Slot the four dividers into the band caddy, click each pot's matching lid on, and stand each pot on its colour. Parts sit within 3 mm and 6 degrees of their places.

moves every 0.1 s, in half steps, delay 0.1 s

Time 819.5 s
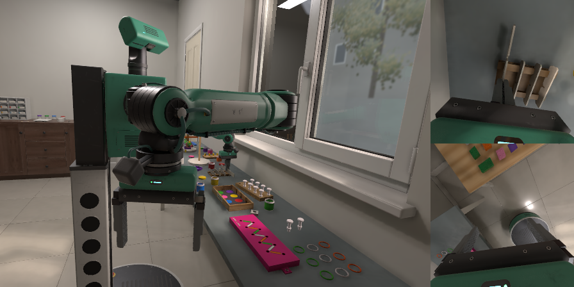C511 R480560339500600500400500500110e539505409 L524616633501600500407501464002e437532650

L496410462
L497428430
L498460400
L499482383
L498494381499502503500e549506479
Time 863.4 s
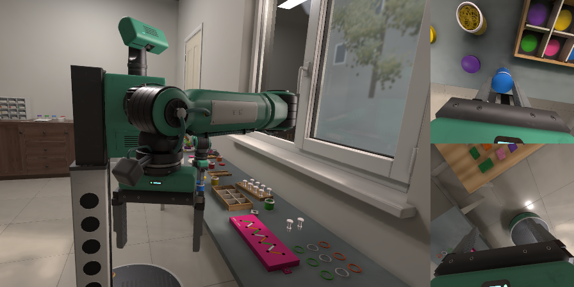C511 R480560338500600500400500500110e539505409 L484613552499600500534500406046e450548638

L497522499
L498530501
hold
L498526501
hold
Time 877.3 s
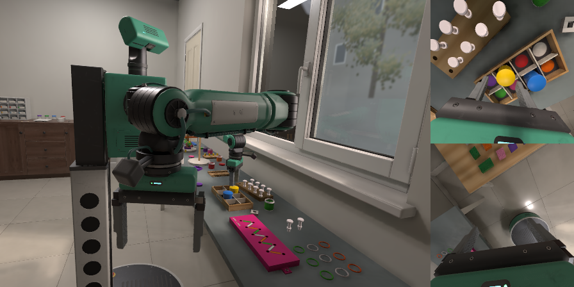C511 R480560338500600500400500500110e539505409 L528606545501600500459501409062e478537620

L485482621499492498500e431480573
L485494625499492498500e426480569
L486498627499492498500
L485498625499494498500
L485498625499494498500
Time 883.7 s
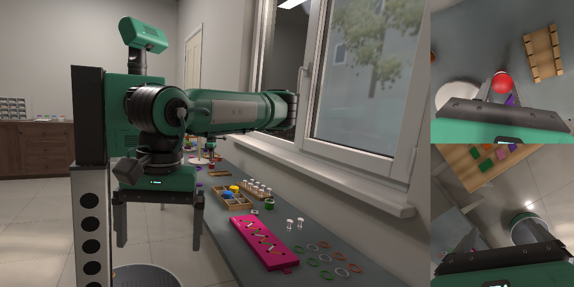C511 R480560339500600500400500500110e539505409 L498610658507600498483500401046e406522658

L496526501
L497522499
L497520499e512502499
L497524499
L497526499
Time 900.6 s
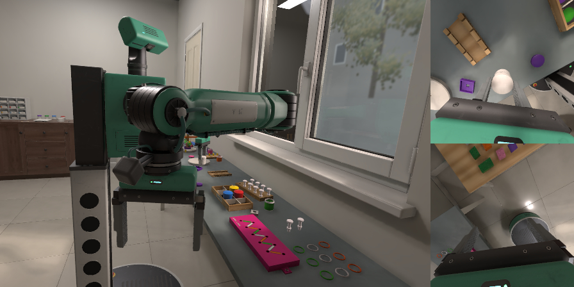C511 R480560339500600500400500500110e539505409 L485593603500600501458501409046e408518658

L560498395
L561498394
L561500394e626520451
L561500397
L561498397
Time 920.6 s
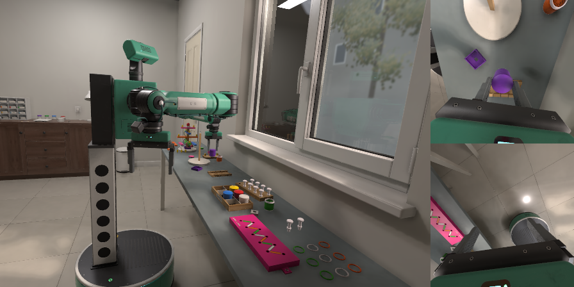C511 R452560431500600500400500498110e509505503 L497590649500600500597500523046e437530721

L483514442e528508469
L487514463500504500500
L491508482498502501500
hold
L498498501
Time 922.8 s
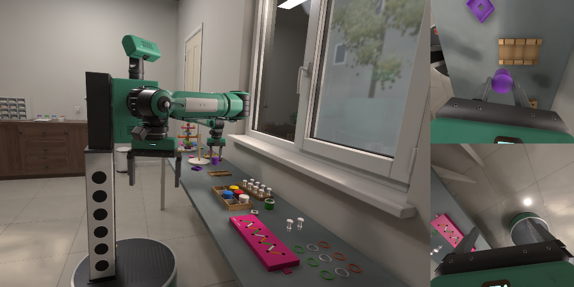C511 R463560402500600500400500497110e520505473 L504594608500600499598500519046e453533685

B499434500
B499437500
B500440500
B500445500
B499451500
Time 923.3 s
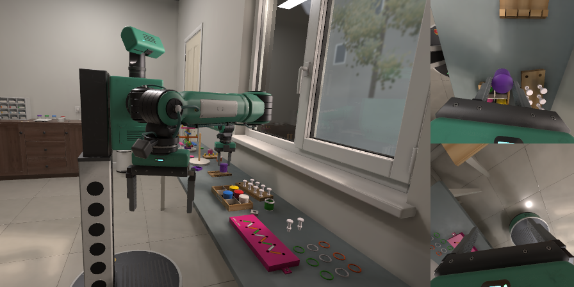C511 R475560368500600500400500497110e532505440 L516594574500600500598500519046e465533652

B500458500
B500467500
B500478500
B500488500
hold
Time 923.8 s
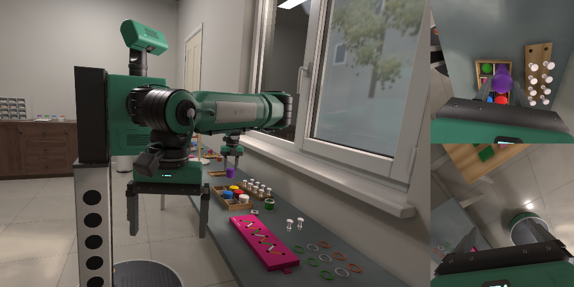C511 R482561348500600500400500497110e539505420 L524594554500600500598500519046e472533632

hold
hold
hold
hold
hold
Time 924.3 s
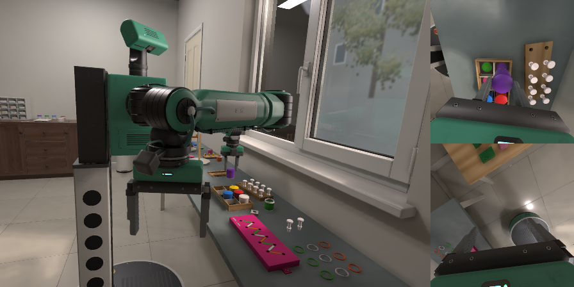C511 R482560348500600500400500497110e539505419 L524594554500600499598500519046e472533631

hold
hold
L497504502500524500500
L496510501500546500500
L496512501502552499500
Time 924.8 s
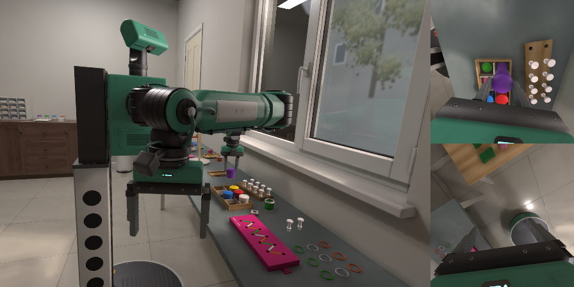C511 R482560347500600500400500497110e539505419 L524594554500600500599500512046e472533631

L497514502502552499500
L497514502500554500500e501494502
L497512502500550500500e503492501
L497506502500530500500
hold
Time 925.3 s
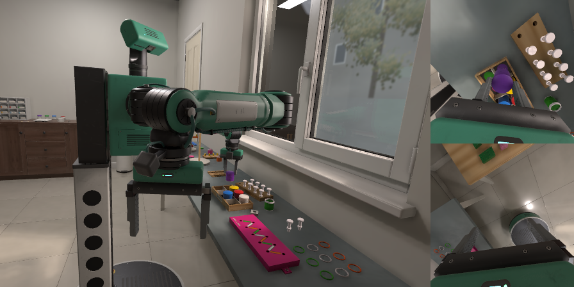C511 R482560347500600500400500497110e539505419 L523598554500600500593500463046e473532631

hold
L499520498499504498500
L498544497499506498500
L498556497
L499556498
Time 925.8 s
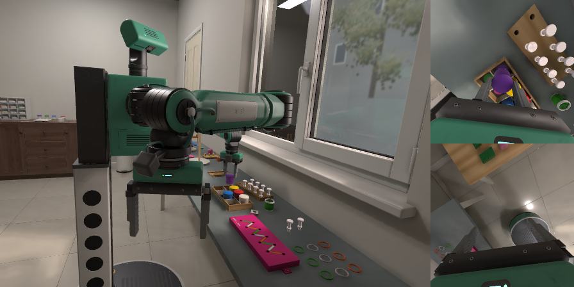C511 R482560347500600500400500497110e539505419 L523603553500600500590500456046e472534630

L498544501
L498524501
L498508501
hold
hold
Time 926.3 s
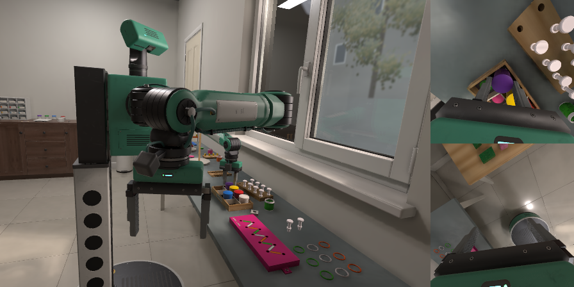C511 R482560347500600500400500497110e539505419 L524613553500600500590500456046e472540629

L497500499500500500512
hold
hold
hold
L496484501500500500504e504486502
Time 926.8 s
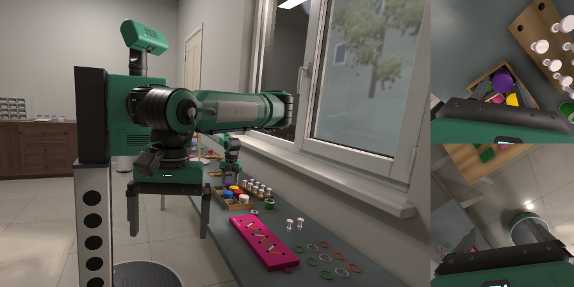C511 R482560347500600500400500497110e539505419 L524614553500600500590500456058e472540629

L491460501
L474452493
L444464482
L435480478
L443490483
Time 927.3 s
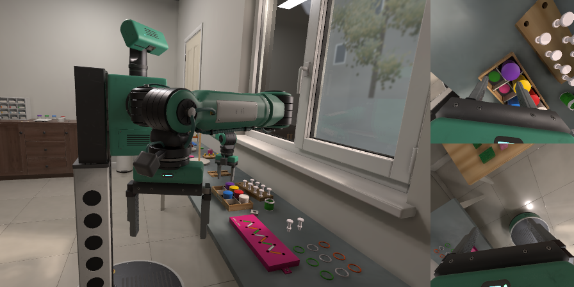C511 R482560347500600500400500497110e539505419 L516605550500600500590500456062e471536631

L463496488
L484498494
L494500499
hold
hold
B500502500
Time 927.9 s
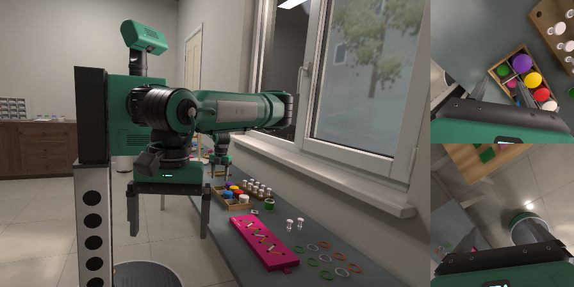C511 R482560347500600500400500497110e539505419 L509604548500600500590500456062e470537632

B500509500
B500519500
B500528501
B500537501
B500546501
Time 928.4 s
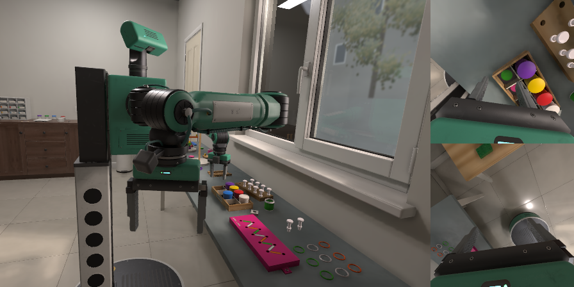C511 R480560354500600500400500497110e537505427 L507604555500600500590500456062e467537639

B499553501
B499558501
B500561501
B500565502
B500567502
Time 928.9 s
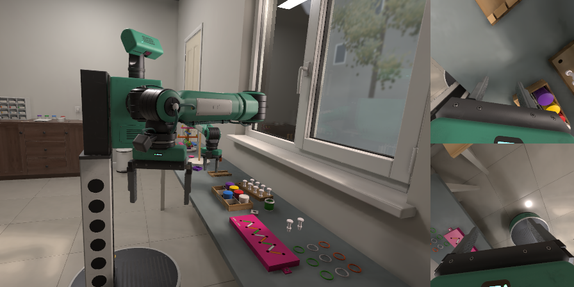C511 R470560382500600500400500497110e527505455 L496604583500600500590500457062e456537667

B500567502
B499565502
B499563502
B500558501
B500553501
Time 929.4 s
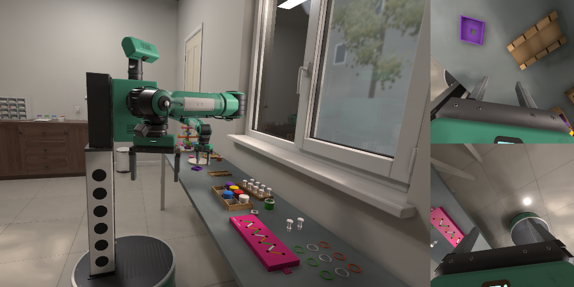C511 R458560417500600500400500496110e514505490 L483604618500600500590500457062e442537701

B500545501
B500538501
B500530501
B499521501
B500511500
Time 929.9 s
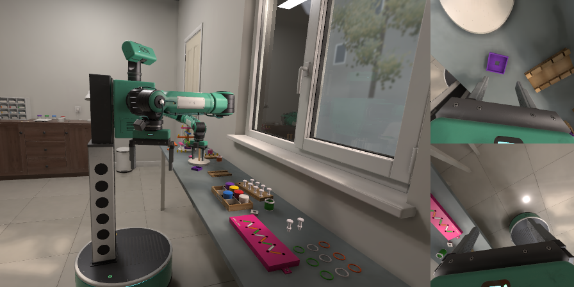C511 R450560440500600500400500496110e506505513 L474604641500600499591500458062e433537724

hold
hold
hold
hold
hold
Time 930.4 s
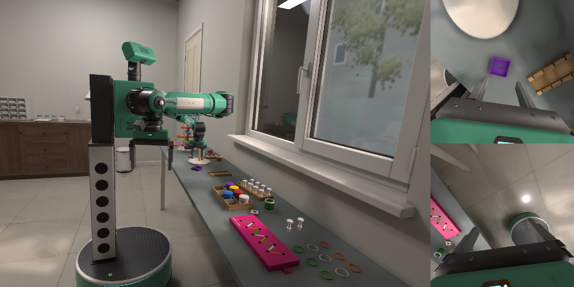C511 R450561442500600500400500496110e505505515 L473604643500600500591500458062e433537726

hold
hold
hold
hold
hold
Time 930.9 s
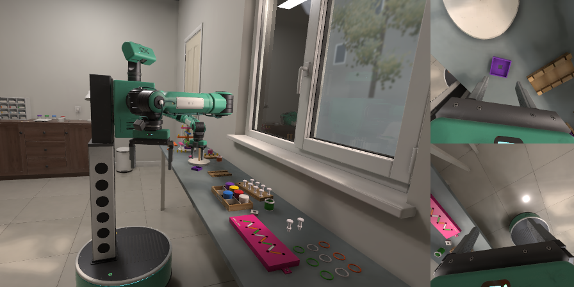C511 R449560442500600500400500496110e505505515 L473604643500600500591500458062e432537727

L482498519
L464498543
L447498564
L434496581e422482567
L428496589e407478570
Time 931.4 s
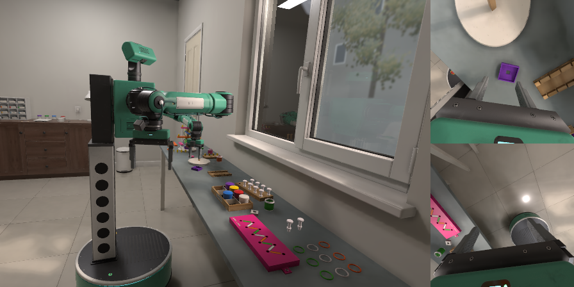C511 R449560442500600500400500496110e505505515 L466604652500600500591500458062e424536734

L426496591e398476566
L424496592
L427496592
L430496597
L440498601
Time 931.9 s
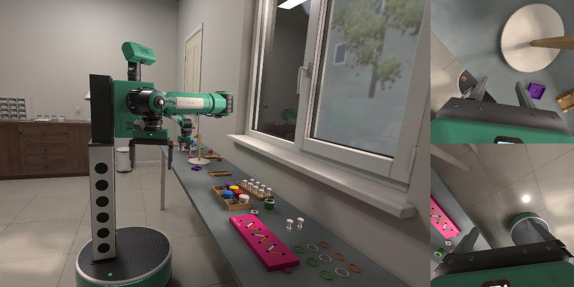C511 R449560442500600500400500496110e505505515 L446603677500600499591500458062e394530752

L457496608502498499500e386460524
L477496614
L505496612
L531498607
L551502598
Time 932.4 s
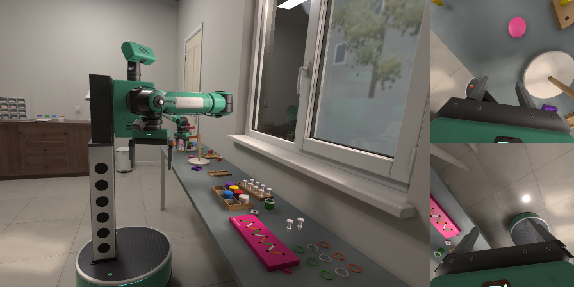C511 R449560442500600500400500496110e505505515 L438602707501600500591499458062e365521758

L556510588
L548524569
L532538548e531506499
L519540528e528506498
L508532512e518512498
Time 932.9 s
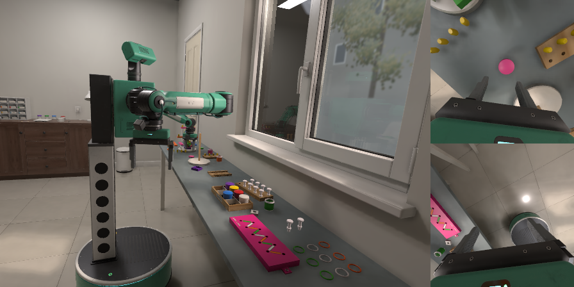C511 R449560442500600500400500496110e505505515 L451608729500600499591500459062e368521758

L499520503
hold
hold
L499498498
hold
hold
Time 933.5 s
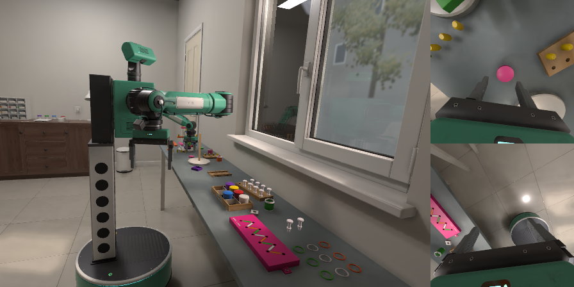C511 R449560442500600500400500496110e505505515 L452613730500600500591500458062e370522758

L499500498
hold
L499498498
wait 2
L504516502
L511532505
L508538504
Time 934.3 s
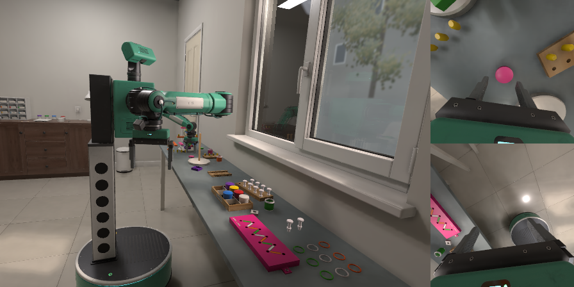C511 R449560442500600500400500496110e505505515 L453616730500600500591500459062e371523758

L505538504
L501528502500500500500
L497516499
hold
L500500500
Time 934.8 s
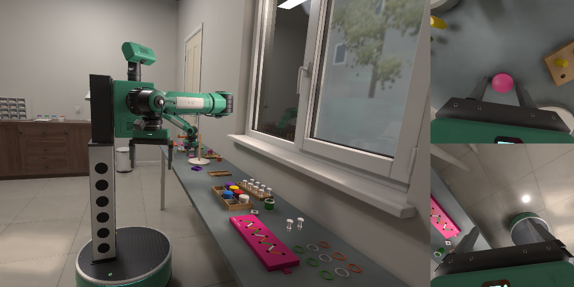C511 R449560442500600500400500496110e505505515 L454623731500600500591500458062e375527757

L500498500500500500472
hold
hold
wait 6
L496498501
hold
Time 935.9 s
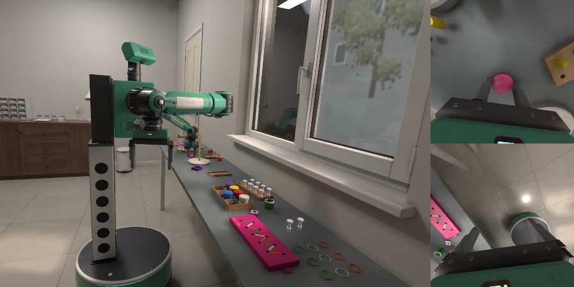C511 R449560442500600500400500496110e505505515 L454623731500600500591500458046e375527757

hold
L500500500
L500496500
L497472499
L499446503
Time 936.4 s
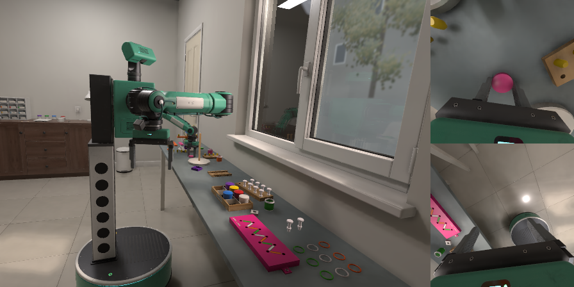C511 R449560442500600500400500496110e505505515 L454623731500600500591500458046e375527757

L512422514
L527410530e505468504
L549428556
L570456576
L579480586
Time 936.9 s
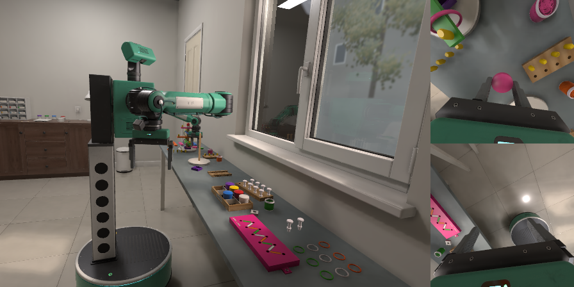C511 R449560442500600500400500496110e505505515 L463604740500600499591500459046e374520758

L581494588502498499500
L577500586e577508482
L574500583e581506477
L565502572
L553506558
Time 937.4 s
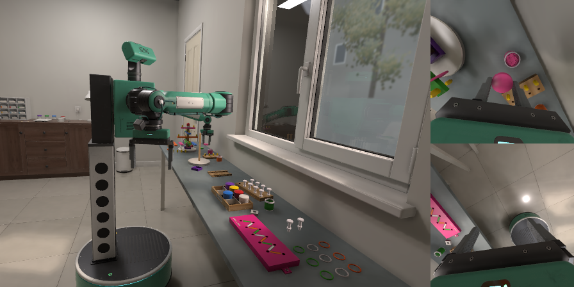C511 R449560442500600500400500496110e505505515 L485602764500600499591500459046e393522754

L538512542
L524516529
L510510515
hold
hold
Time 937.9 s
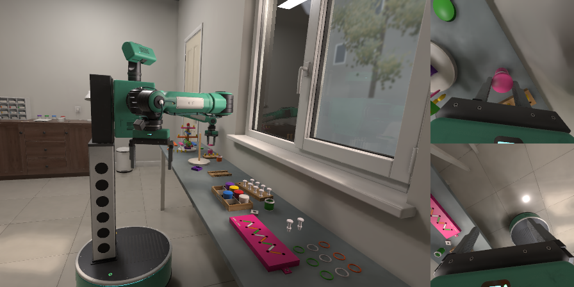C511 R449560442500600500400500496110e505505515 L493605773500600500591500459046e406525748

L496518493
L494536487
L495538489
L496532493
L497526495
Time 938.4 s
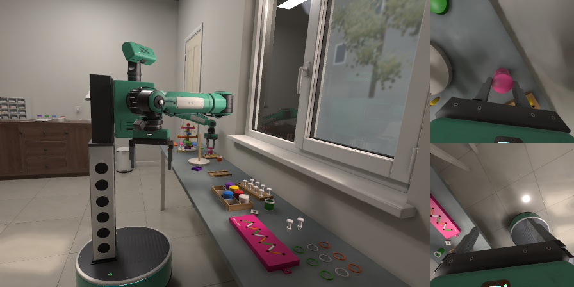C511 R449560442500600500400500496110e505505515 L492612771500600500591500459046e406528748

L498522497
L499520498
L497528499e512508492
hold
hold
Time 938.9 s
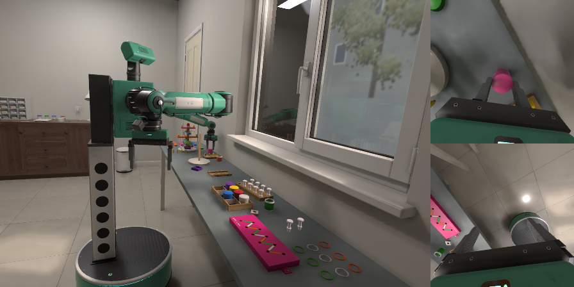C511 R449560442500600500400500496110e505505515 L492614770501600501591500459046e407530747

L497526499
hold
L497520499
L497488499
L495446496
L487404484
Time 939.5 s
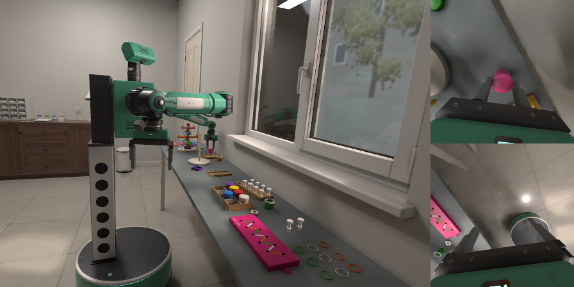C511 R450560443500600500400500496110e505505515 L492613770500600500591500459046e407529747

L475390466
L459408439500496500500e452454525
L448434415498490501500
L442458402498484501500
L438474397498478501500
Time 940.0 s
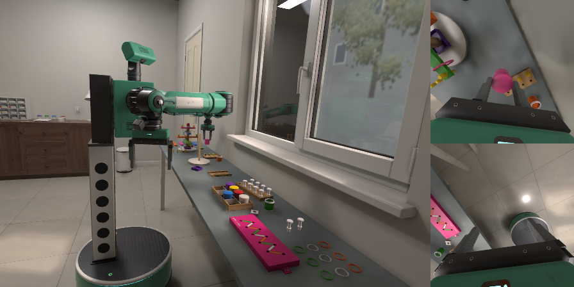C511 R449560442500600500400500496110e505505515 L483590755500600501593500464046e393518754

L436480394497474499500
L434482395498474501500e462488508
L433480393498474501500
L435480392498474501500
L436482394498474501500
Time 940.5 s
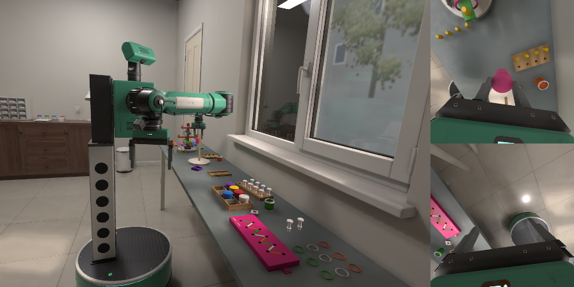C511 R449560442500600500400500496110e505505515 L466584726501600501599499487046e379515758

L437482395498474501500
L437482395498474501500
L439482399498476501500e513496498
L447484413498478501500
L455486426498482501500
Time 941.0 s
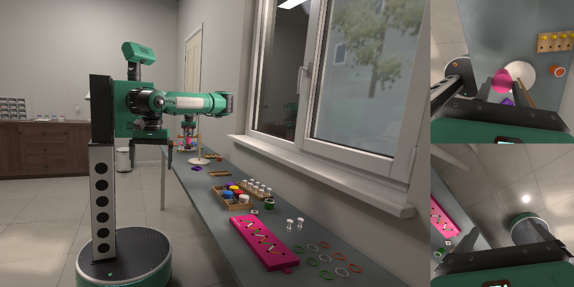C511 R449560442500600500400500496110e505505515 L449579698501600501599499511046e378514758

L467492443498486501500
L476494461498490501500
L487496480
hold
hold
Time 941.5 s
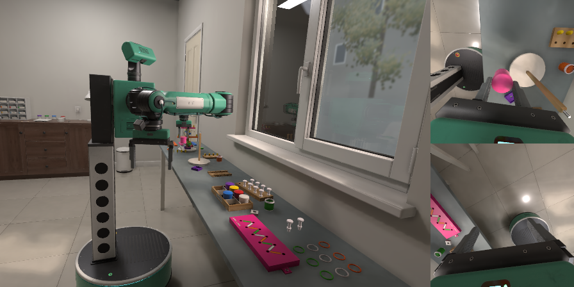C511 R449560442500600500400500496110e505505515 L443577687500600500598500520046e382515757

hold
B500498500
L497498499 B500491500
B500482500
B500472500
B500464499
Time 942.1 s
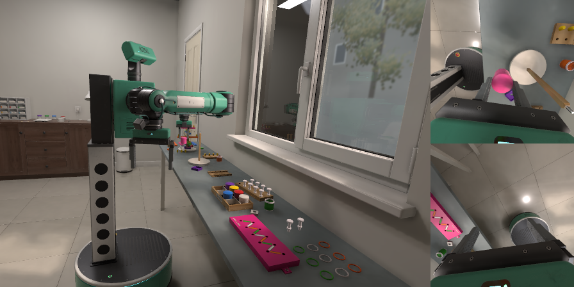C511 R451559438500600499400500496110e507505512 L444577683500600500598500520046e383515753

B500456499
B500449499
B500443499
B500439499
B501435499
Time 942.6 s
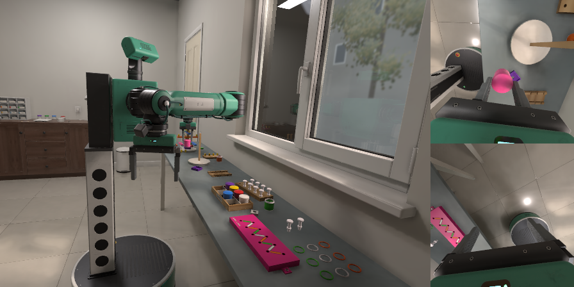C511 R460560412500600500400500496110e516505487 L455577656500600500598500520046e393515730

B501434499
B500433499
B500432499
B500434499
B500438499
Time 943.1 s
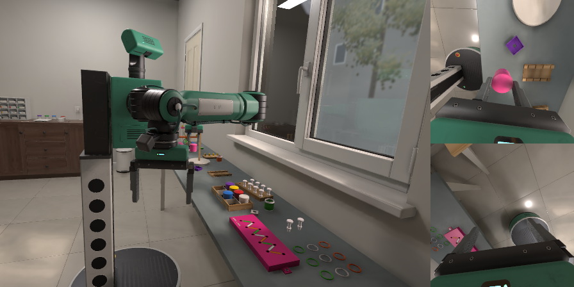C511 R473560376500600500400500497110e529505452 L468577621500600500598500519046e407515695

B500443499
B500449499
B500457499
B500464499
B500472499
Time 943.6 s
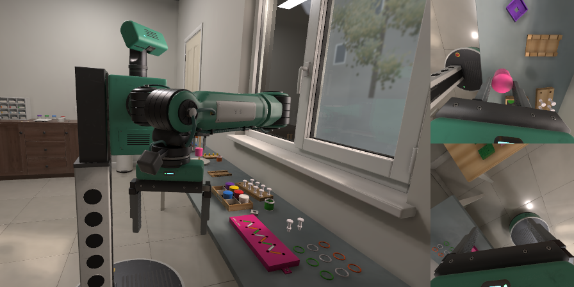C511 R483560349500600500400500497110e539505424 L479577594500600500598500519046e418515667

B500481500
B500491500
L496500505
hold
hold
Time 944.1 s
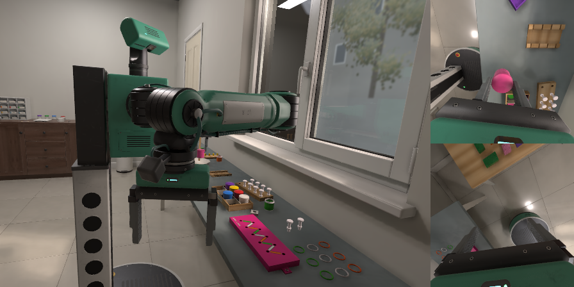C511 R485560343500600500400500497110e542505415 L481577588500600500598500519046e421515658

hold
hold
hold
hold
L499500498
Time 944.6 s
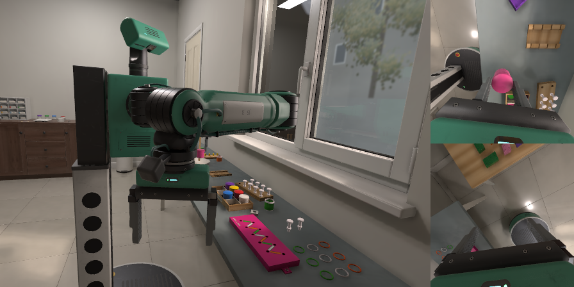C511 R485560343500600500400500497110e542505415 L481577588500600500598500519046e421515658

L509506482500506500500
R498498501 L523512463500514500500
L539518440500522500500
L550522421500528500500
L555526410500532500500e620520449
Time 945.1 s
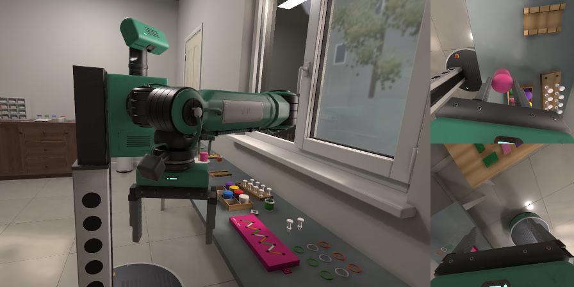C511 R485560343500600500400500497110e542505415 L488580577499600500600501506046e433517655

L559526408499532498500e616518439
L559526408499532498500e607522433
L557528409499532498500e597522430
L555528413499532498500e588520427
L551528418499530498500e576520427
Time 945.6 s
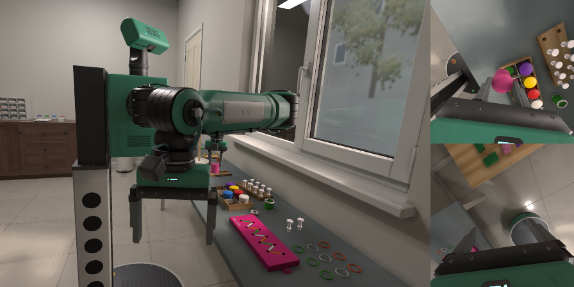C511 R485560343500600500400500497110e542505415 L505589552499600500597501475046e464523638

L543528431499526498500
L533530449499520498500
L521530467499514498500
L511528483499508498500
L503516493
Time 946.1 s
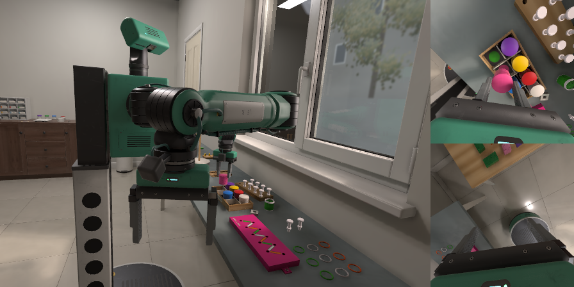C511 R485560343500600500400500497110e542505415 L514597536500600500590500457046e479529622

L497504499500500500500
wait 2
L498498501
hold
L500510500
L499530496502496499500
